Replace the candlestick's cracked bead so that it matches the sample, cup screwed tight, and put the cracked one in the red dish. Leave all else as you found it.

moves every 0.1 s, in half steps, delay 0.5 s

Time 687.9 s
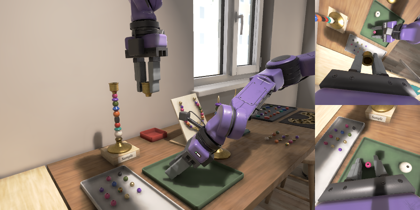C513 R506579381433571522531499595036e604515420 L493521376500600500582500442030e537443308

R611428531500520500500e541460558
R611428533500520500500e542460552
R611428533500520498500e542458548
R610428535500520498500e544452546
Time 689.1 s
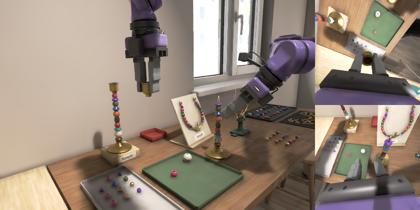C513 R552541397441571539556500583036e626494450 L493521376500600500582500442030e537443308

R471500522
R484500512
hold
hold
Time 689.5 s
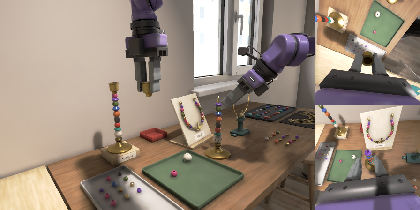C513 R553539411444571543561500579036e633495454 L493521376500600500582500442030e538442308

hold
hold
R500498500500500500481
hold
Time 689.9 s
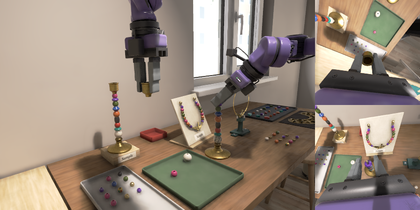C513 R547539416445571544562500579036e633496454 L493521376500600500582500442030e538442309

hold
R500500500
R500498500
R500486498
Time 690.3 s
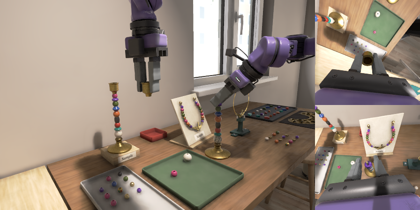C513 R547539416444571544562500579026e633496454 L493521376500600500582500442030e538442309

R500468498
R500442498e504472503
R497426496500498500500e497466496
R477430473500494500500e479468487
R453446445500488500500e452478469
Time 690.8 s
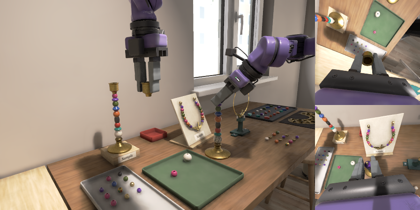C513 R547539416444571544562500579021e633496454 L493521376500600500582500442030e538442309

R432480420500482500500e431492455
R419510409500480500500e424512448
R421544411500480500500e428528446
R428568418500480502500e434548447
